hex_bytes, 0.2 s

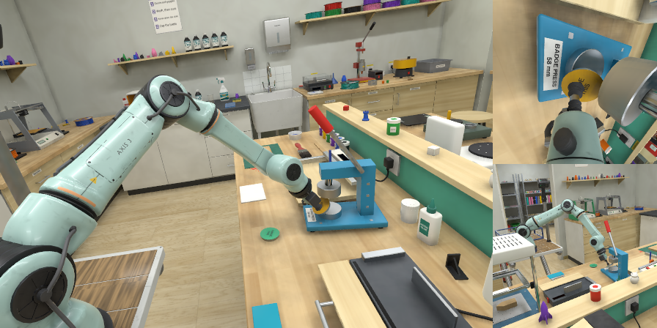R 164 500 756, 50 84 20, 78 -54 32, 0. Camera 1423, -5 39 92, 99 13 0

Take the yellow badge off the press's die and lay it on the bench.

7ED7387358DD809805FFF
